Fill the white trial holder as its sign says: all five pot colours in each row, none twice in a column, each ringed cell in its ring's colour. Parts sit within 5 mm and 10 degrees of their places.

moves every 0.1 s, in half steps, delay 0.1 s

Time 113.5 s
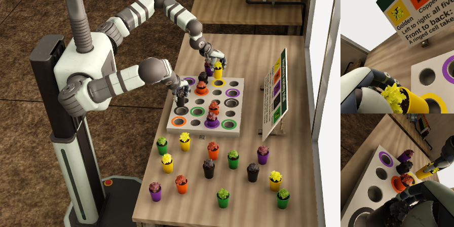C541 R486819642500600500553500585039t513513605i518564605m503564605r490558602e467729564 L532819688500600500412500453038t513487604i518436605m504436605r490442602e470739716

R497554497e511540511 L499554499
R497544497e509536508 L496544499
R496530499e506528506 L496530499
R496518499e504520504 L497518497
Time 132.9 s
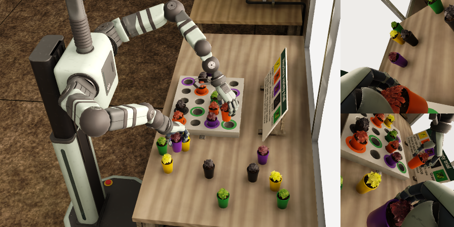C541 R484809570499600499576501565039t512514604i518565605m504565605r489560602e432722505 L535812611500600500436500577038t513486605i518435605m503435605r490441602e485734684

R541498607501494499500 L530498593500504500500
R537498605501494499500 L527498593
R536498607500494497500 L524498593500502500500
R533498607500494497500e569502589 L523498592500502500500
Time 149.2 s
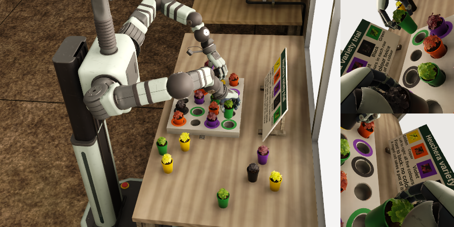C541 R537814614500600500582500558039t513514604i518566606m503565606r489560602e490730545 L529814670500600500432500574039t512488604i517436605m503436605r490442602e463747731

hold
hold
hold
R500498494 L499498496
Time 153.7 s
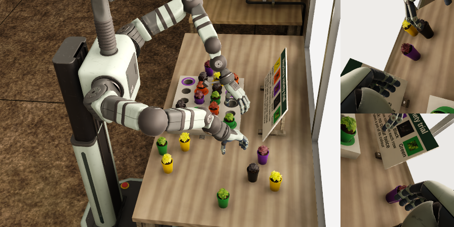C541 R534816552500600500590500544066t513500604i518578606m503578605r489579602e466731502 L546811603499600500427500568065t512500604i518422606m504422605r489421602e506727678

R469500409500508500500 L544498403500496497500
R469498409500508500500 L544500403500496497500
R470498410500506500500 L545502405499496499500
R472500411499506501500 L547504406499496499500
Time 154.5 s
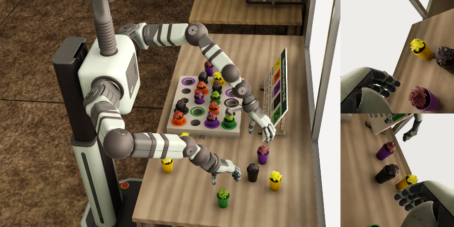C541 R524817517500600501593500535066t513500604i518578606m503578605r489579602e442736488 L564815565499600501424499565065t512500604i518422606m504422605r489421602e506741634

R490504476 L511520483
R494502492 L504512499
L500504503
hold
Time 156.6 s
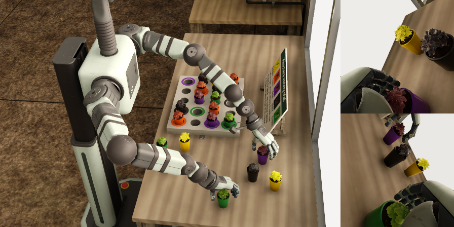C541 R523832514500600500594500535066t513500604i518578606m503578605r489579602e445742488 L566833563500600500423500564065t512500604i518422606m504422605r489421602e504755628

hold
hold
R497500500t500503500i500499500m500498500r500499500 L497500503t500498500m500502500r500501500
Rt500507500i500496500m500495500r500496500 L496502504t500495500i500503500m500505500r500505500
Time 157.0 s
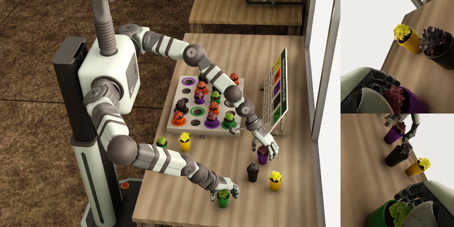C541 R523832514500600500594500535065t513501604i518578606m503578605r489579602e445742488 L566833563500600500423500564065t512499604i518422606m504422605r489421602e504755628

Rt500510500i500493500m500492500r500492500 Lt500492500i500507500m500508500r500508500
R499500501t499511500i500490500m500490500r500490500 Lt500490500i500510500m500510500r500510500
Rt499510500i500489500m500489500r500489500 L497498506t500489500i500510500m500511500r500511500
Rt500504500i500490500m500495500r500495500 Lt500491500i500510500m500505500r500505500
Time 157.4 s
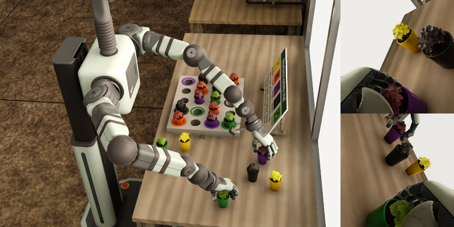C541 R523833513500600500594500535042t512513604i518568606m503567606r489568602e445742488 L565834563500600500423500564044t513489605i518432606m504433605r489433602e504756628

Rt500503500i500496500m500495500r500495500 Lt500497500i500504500m500505500r500505500
R497494503i500500499m500499500r500495500 L497494503t500502500m500501500
R497480503t501508499i500498499m500499499 L497482503t500497499i500503499m500502499r500506500
R496460507t501510499i500496499m500499499 L496468504t501491499i500506499m500502499
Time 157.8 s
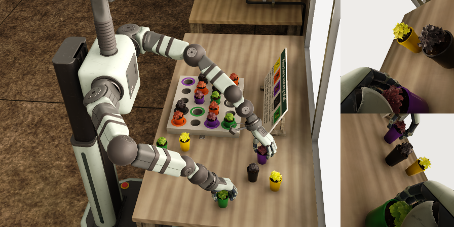C541 R523831514500600500594500535040t513513604i518566605m503565606r489561603e445742488 L566833563500600500423500564040t513488605i518436606m504435605r489438602e504755629

R492434523500498500500i500494500m500496499 L493446516t501490499e512464525
R484420546500494500500r500498500e477476498 L491432530500502500500t501490499i500506499m500503500r500502500
R476426574500492500500e486478500 L490428554500504500500m500504500
R469444595500490500500 L484440574500506500500
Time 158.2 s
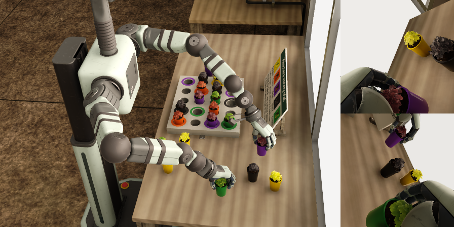C541 R520818522500600500592500538039t513514604i518565606m503565605r489559602e440737487 L564821569500600500424500565038t513487604i518436605m504435606r490442602e508744638

R466462607500486500500 L484454591500506500500
R466476612499486501500 L482470596500508500500
R468486614500486500500 L482480599500508500500
R469490615500486500500 L480486601501508501500
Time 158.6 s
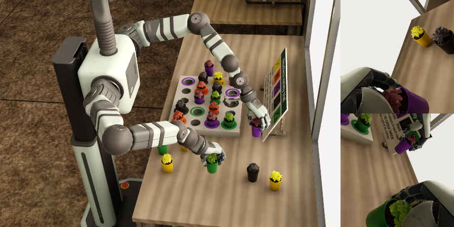C541 R513812544500600499588500547039t513514605i518565606m503565605r489559602e446731490 L561813588501600500428501569038t513487605i518437605m504436606r490442602e510733659

R469496615501486501500 L480492601501506501500
R474498616501486501500e577478550 L480496601500506500500
R476500616500486500500e583482561 L480498604499508501500
R481498618500486500500t500509498m501496499 L480498604499508501500
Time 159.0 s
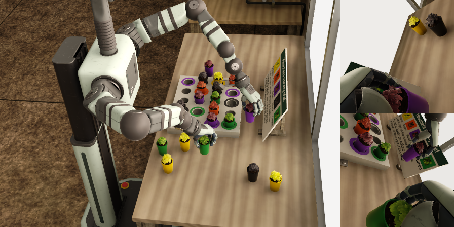C541 R507812568500600499583501555039t513514605i518565606m503565605r489559602e461726501 L557812609500600500431500573038t513487605i518437605m504436606r490442602e507730679

R482498619501486499500 L482498602500508500500e473504585
R485498619501486499500 L480500601501506501500e469506581
R488498619501486499500 L480500601501506501500e463506578
R492498618500486500500 L479498599500508500500
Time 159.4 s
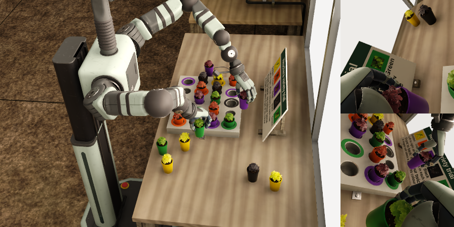C541 R504812592500600500577500564038t513514604i518565606m503565605r489559602e477721521 L553812630500600500435500576038t513487605i518437605m504436606r490442602e499730698

R493500616500486500500 L480498598500508500500
R496500616500486500500 L480500598500508500500
R498500615500486500500 L480502598500506500500
R500500612501486499500e526516597 L482502594501506501500
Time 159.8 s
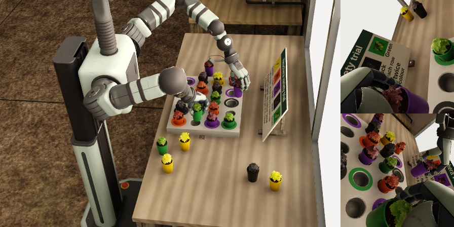C541 R504812617500600499570501571038t513514604i518565606m503565605r489559602e486720545 L550813651500600499439501579038t513487605i518437605m504436606r490442602e488732712

R502502602501488499500e520522583 L483502581501506501500
R501504585501490499500 L485502564501506499500
R500506561500492500500 L489504545
R499506538 L492506528501502501500
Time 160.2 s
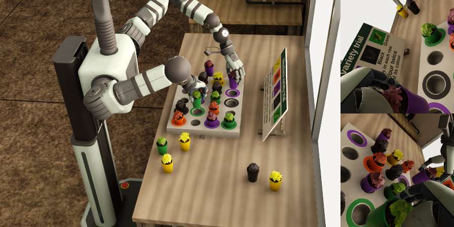C541 R504813636500600499565501576038t513514604i518565606m503565605r489559602e489723560 L547814665501600500442501582038t513487605i518437605m504436606r490442602e481734720

R499504518503498500500 L496502513
hold
hold
Lt499490499m500504499
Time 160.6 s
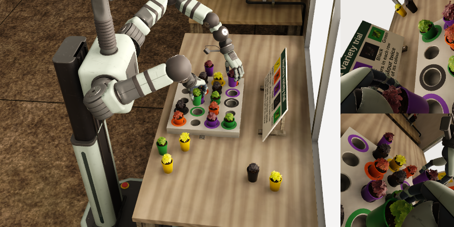C541 R504814638500600500564500577038t513514604i518565606m503565605r489559602e489724562 L547814667500600500443500582038t513487605i518437605m504436606r490442602e480735720

hold
hold
L497498497
R499498496 L497498494
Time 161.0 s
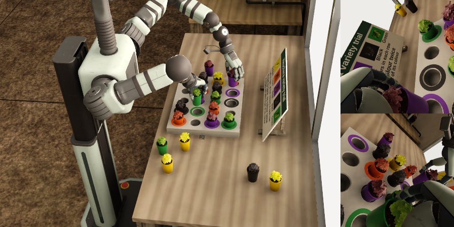C541 R504814638500600500564500577038t513514604i518565606m503565605r489559602e489724562 L547814667500600500443500582038t512487605i518437605m504436606r490442602e480734720

hold
hold
R497500497499500499500 Lt501490499
hold
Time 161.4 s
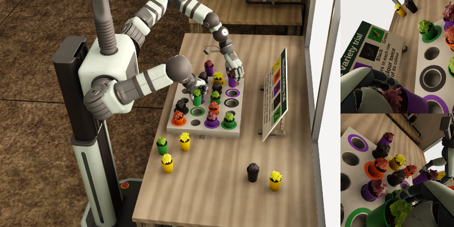C541 R504814638500600500564500577038t513514604i518565606m503565605r489559602e489724562 L547814667500600500443500582038t512487605i518437605m504436606r490442602e480734720

R497510500500500500500 L499508499
R499528499 L499528499
R500546497 L497546500e513522496
R499558499 L497556500e517528494
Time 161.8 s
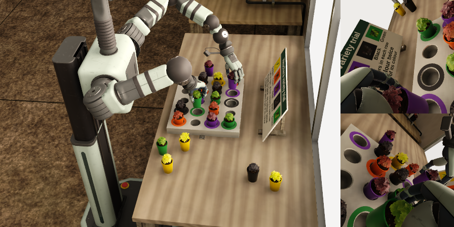C541 R504820638500600500564500577038t513514604i518565606m503565605r489559602e490728563 L547820667500600500443500582038t512487605i518437605m504436606r490442602e482737719

R497558497 L499554499
R497550497 L497546497
R497538497 L496534499
R496524499 L496522499
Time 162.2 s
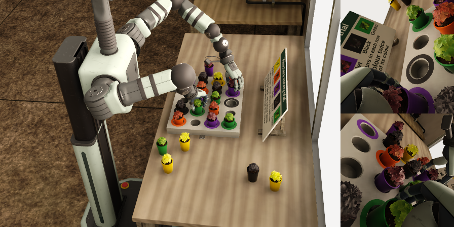C541 R504830638500600500564500577038t513514604i518565606m503565605r489559602e492736565 L547830667500600500443500582038t512487605i518437605m504436606r490442602e485741718

R496512499 L499512499t502490499i499506500
L499504499
R499502499t502509499i499494499m500497500
hold
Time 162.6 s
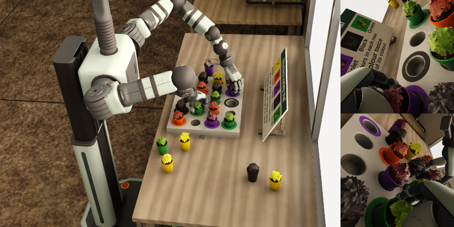C541 R504832638500600500564500577038t513514604i518565606m503565605r489559602e492737565 L547832667500600500443500582038t513487605i518436606m503436606r490442602e486742718

hold
Rt500505500i500497500m500499500 Lt500495499i500503499m500502499
R497504497t499500500i501500500m500500499 L499500499t499500500i501500500m500500501
Ri500501500m500501500r500501500 Lt500501500i500499500m500499500r500499500
Rt500499500i500501500m500501500 Lm500499500
Ri500501500m500501500r500502500 Lt500501500i499499500m500499500r500498500
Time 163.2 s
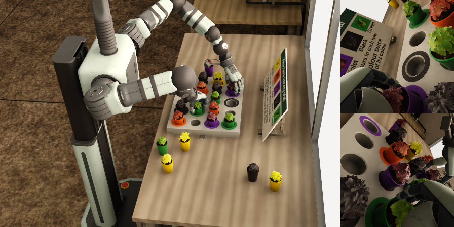C541 R504832638500600500564500577041t512513604i518566605m503565605r489559602e492737565 L547832667500600500443500582041t513489605i518435606m503435606r489442602e486742717

R499498499t500499500i500502500m500502500r500502500 Li500498500m500498500r500498500
R499494499t500495500i500505500m500505500r500506500 L496494499t500505500i500495500m500495500r500494500
R499488499t500492500i500508500m500508500r500511500 L496488499t500507500i500491500m500492500r500489500
R496476499m500507500r500512500 L497478500t500509500i500490500m500491500r500487500
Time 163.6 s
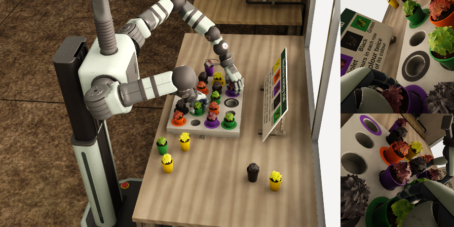C541 R504832638500600500564500577047t512510604i518570606m503569605r489564603e492737565 L547832667500600500443500582047t513491605i518432606m503431606r489437602e485741718

R497460497r500509500 L496466496t500508499i500491499m500492499r500487500
R503436489500502500500e491460478 L490448487500504500500i500495499r500491500
R510420476500504500500 L481436473500508500500t500502500
R519418452500508500500i499500500 L468436452500514500500m500499500
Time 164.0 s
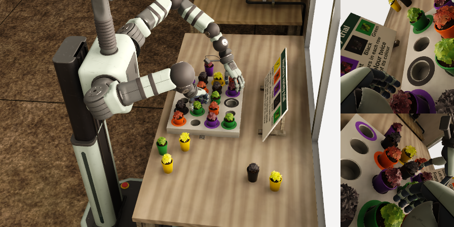C541 R505822636500600500565500576058t512504604i518575605m503575605r489575603e490729561 L546824665500600500444500583065t513500604i518422605m503422605r489422603e483737719

R527426429500510500500 L456446433500520500500
R537444410500514500500 L449460423500524500500
R541462403500514500500 L446472417500526500500
R544478400500514500500e479492415 L445482416500526500500e525486474
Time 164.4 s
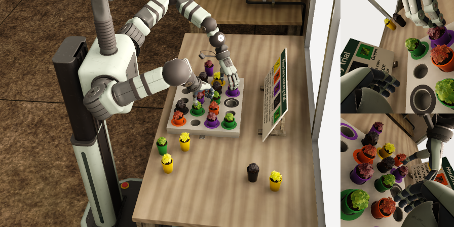C541 R512809621500600500571500570058t512504604i517575605m503575605r489575603e486719545 L537814652500600500457500590066t513500605i518421605m503422605r489421603e484732717

R544484400500516500500e477502417 L445488416500526500500e531488468
R544492397500516500500 L443494415500526500500e535486461
R544496397500516500500 L443496415500526500500e537484453
R544498397500516500500 L442496413500526500500e540486447
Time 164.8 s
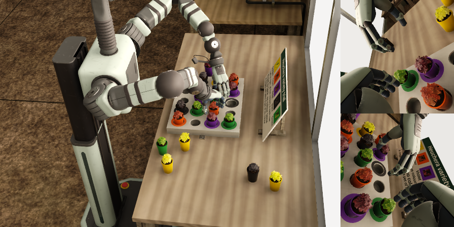C541 R522806601500600500578500562058t512504604i517575605m503575605r489575603e480720528 L526812634500600500474500597066t513500605i518421605m503422605r489421603e490729709

R544498397500516500500 L443498415500526500500
R544498397499516499500 L443498415500528500500
R544498397499516499500 L443500415500528500500
R544498397500516500500 L443500415499526499500
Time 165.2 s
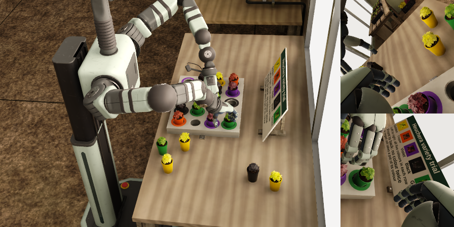C541 R531806580500600500585500553058t512504604i517575605m503575605r489575603e474721516 L515812616500600501494499600066t513500605i518421605m503422605r489421603e499726696

R544498397500516500500 L443498415499526499500
R542498399500516500500 L443498415500526500500
R542498399499514499500e484520473 L445498416500526500500e527502415
R542498399499514499500e488522478 L445498416499526501500e523508416
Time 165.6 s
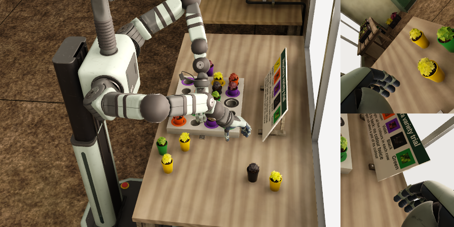C541 R541806559500600501590500543058t512504604i517575605m503575605r489575603e469724509 L503812598500600501513499599066t513500605i518421605m503422605r489421603e505724679

R542500399499516501500e496520485 L444500417499526501500
R544498400500516500500 L444498417499526499500
R544498400499516499500 L444500417499526499500
R544498400499516499500 L444500417500526500500
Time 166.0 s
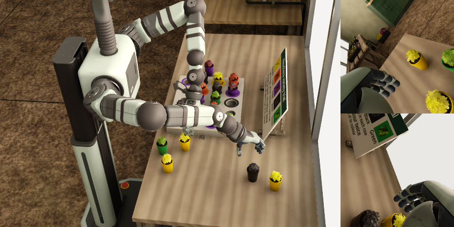C541 R551806537500600500594500533058t512504604i517575605m503575605r489575603e468728506 L492812581500600500531500595066t513500605i518421605m503422605r489421603e507725660

R542500402499516499500 L444500417500526500500
R542506405500516500500 L444500420500526500500
R542510407500516500500 L448502424500526500500e484522415
R537516419499514499500 L455502434497522500500e483522428
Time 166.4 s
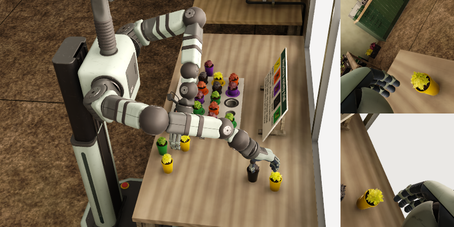C541 R561807516500600500598500522058t512504604i517575605m503575605r489575603e472733507 L481812563500600501549499587066t513500605i518421605m503422605r489421603e504727640

R530520434499510499500 L462504447497518500500e482516441
R518522459499506499500 L473504462499512499500e485512455
R508522477499504499500 L480506478500508500500
R501514493 L490504490
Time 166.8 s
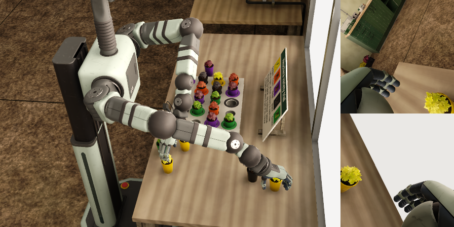C541 R567812504500600500599500515058t512504604i517575605m503575605r489575603e476740510 L474813552500600500559500581066t513500605i518421605m503422605r489421603e501729630

hold
hold
L499498504
hold
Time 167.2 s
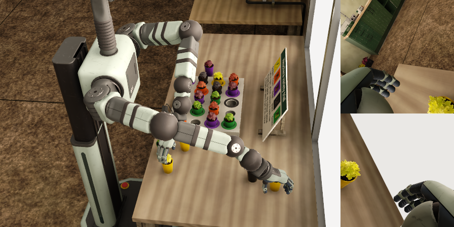C541 R567813503500600500599500515058t512504604i517575605m503575605r489575603e476740510 L473814551500600500560500580066t513500605i518421605m503422605r489421603e501730630

hold
R496496504
R497496506 L500500506
hold
hold
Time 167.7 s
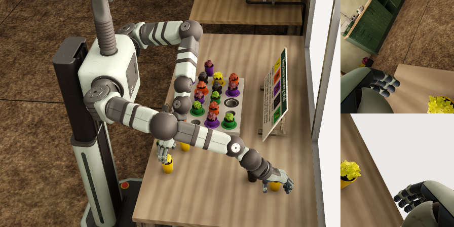C541 R567813503500600500599500515058t512504604i517575605m503575605r489575603e476740510 L473814552500600500559500580066t513500605i518421605m503422605r489421603e501730630

hold
hold
B498499505
B492496519
B483491538
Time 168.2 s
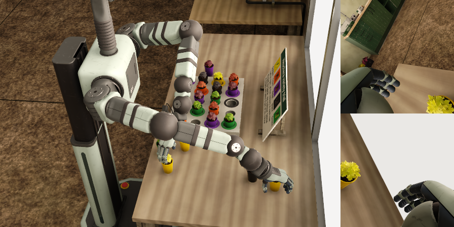C541 R568813505500600500599500516058t512504604i517575605m503575605r489575603e477740511 L474814552500600500559500581066t513500605i518421605m503422605r489421603e500730632

B477487552
B475485557
B477487552
B483491538
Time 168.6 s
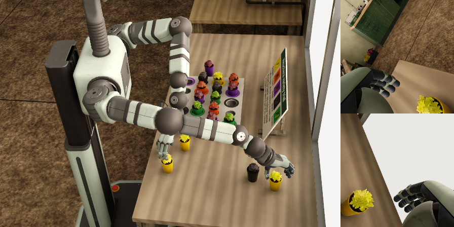C541 R571812525501600500595499530058t512504604i517575605m503575605r489575603e481740518 L471813558500600500546500589066t513500605i518421605m503422605r489421603e485730641

B492496519
hold
hold
hold
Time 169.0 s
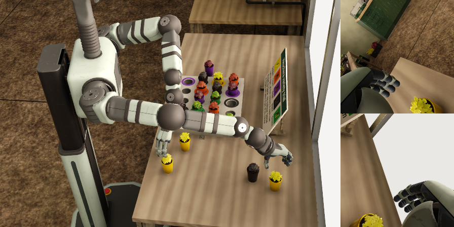C541 R573813532500600500594500535058t512504604i517575605m503575605r489575603e483741520 L471814560500600500542500591066t513500605i518421605m503422605r489421603e482730643

hold
hold
hold
hold
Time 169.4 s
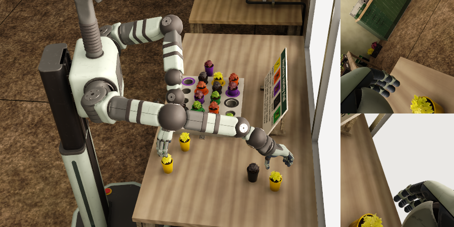C541 R572813532501600500594499535058t512504604i517575605m503575605r489575603e482740520 L471814560500600500542500591066t513500605i518421605m503422605r489421603e482730642

hold
hold
hold
R496528499t500497500i500503500m500503500r500503500 L497528497
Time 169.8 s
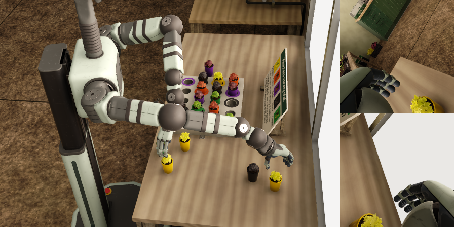C541 R573813532500600500594500535058t512504604i517575605m503575605r489575603e483740520 L471814560500600500542500591066t513500605i518421605m503422605r489421603e482730642

R497558494t500496500i500504500m500504500r500504500 L497560494
R497578494 L497578494
R500572497 L500572497
R499558501 L499556501
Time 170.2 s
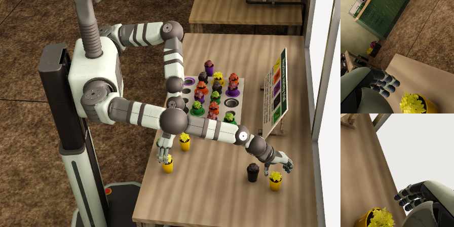C541 R573825531500600500594500535065t512501604i517578606m503578605r489579603e484750522 L471826559500600500542500591066t513500605i518421605m503422605r489421603e483739638

R496536504500500500500 L497538503
R494514503 L497518503
hold
hold
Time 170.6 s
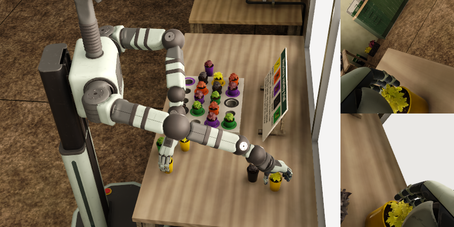C541 R573832531500600500594500535066t512500604i517578605m503578605r489579603e485754523 L471833559500600500542500591066t513500605i518421605m503422605r489421603e484742637

R497498503
hold
Rt500503500i500499500m500498500 Lt500499500i500503500m500502500r500501500
R496498501t500507500i500496500m500495500r500496499 L499500501t500495500i500506500m500505500r500504500
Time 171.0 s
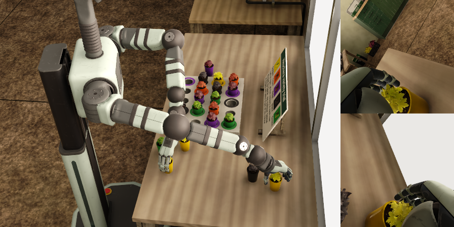C541 R573832531500600500594500535065t512501604i517578605m503578605r489579603e485754523 L471833559500600500542500591065t513500605i518422605m503422605r489421603e484742637

R494500500t500510500i500492500m500491500r500493499 L499502501t500492500i500509500m500509500r500508500
Rt500511500i500490500m500490500r500490500 L497502500t500490500i500510500m500510500r500510500
Rt500510500i500489500m500489500r500490500 Lt500489500i500511500m500511500r500511500
Rt500504500i500494500m500495500r500495500 L499500501t500491500i500505500m500505500r500505500
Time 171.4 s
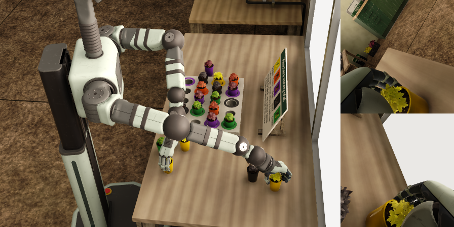C541 R573833530500600500594500535042t512513604i517567606m503567605r489568602e485754523 L471833558500600500542500591043t513489605i518434605m503433605r489432603e483743637

Rt500499500i500495500r500495500 Lt499497500i500504500m500505500r500505500
Rt500503500i500499500r500494500 Lt500499500i500502500m500500499r500506500
R496494501t501509499i500497499m500498499r500495500 L499496501t500495499i500504499m500501499
R494480503t501511499i500497499 L499482501t501491499i500504500
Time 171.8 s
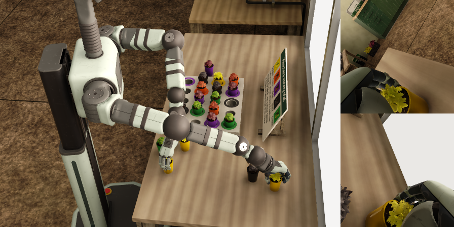C541 R573833531500600500594500535040t512513604i517566606m503565605r489562602e485754523 L471833558500600500542500591040t513488605i518436605m503435605r489439603e483743637

R494462506i500495499m500496499 L497462503t501490499i500506500m500503500
R492438520500498500500i500494500r500498500 L499436513500498500500m500504500r500502500e502460527
R485422538500496500500 L500416525500494500500i500508499m500505500e502450541
R480426567500494500500 L506414551500490500500e502440566
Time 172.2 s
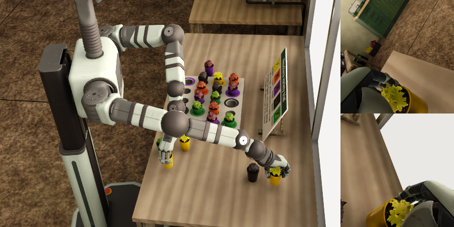C541 R571822534500600500593500536039t513514604i518566606m503565605r489560602e483744520 L472822560500600500540500592038t513487605i518436606m503436605r489442603e484735642

R476442591500490500500 L511424575500484500500
R476460605500488500500 L516442593500480500500
R478474609500488500500e509482525 L517458603500478500500
R479484611500488500500 L517474609500476500500
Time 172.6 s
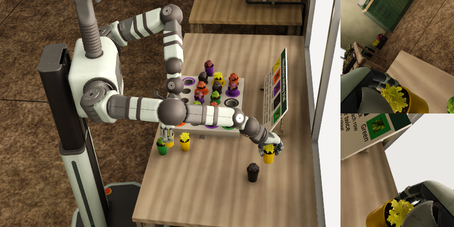C541 R567813554500600500590500543039t513514604i518565606m503565605r489559602e483735523 L475809578500600500527500596038t513487605i518437606m503436605r489442603e483724661

R479490611500488500500 L517482609500476500500
R481494612500488500500 L519490610500476500500
R481496612500488500500 L519496610500476500500
R481498612500488500500 L517500611500476500500e461506610
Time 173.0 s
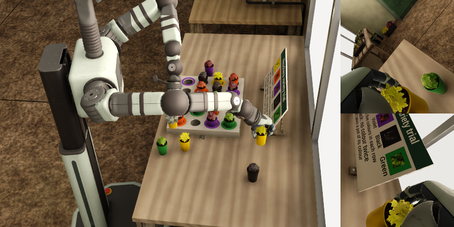C541 R563812577500600500586500551039t513514604i518565606m503565605r489559602e486733532 L479807601500600499510501600038t513487605i518437606m503436605r489442603e477720684

R478498612500490500500 L517500611500476500500e451510608
R473498611500490500500 L520498611501474501500e442512603
R469498609500488500500 L519498610503474500500
R463500604501488499500 L517500609501476499500
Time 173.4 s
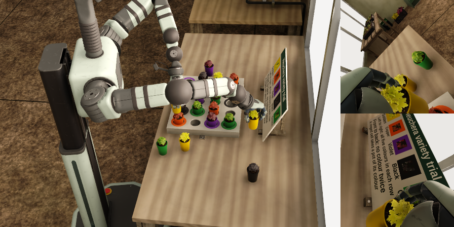C541 R558812600500600500582500557039t513514604i518565606m503565605r489559602e489733544 L483807624500600500491500600038t513487605i518437606m503436605r489442603e464723706

R456500603501488499500e508508555 L517504609500476500500
R449500598500488500500e505506555 L517508609500476500500
R445500594500488500500e502504552 L519510604500476500500
R446502581500490500500 L517516592501478501500
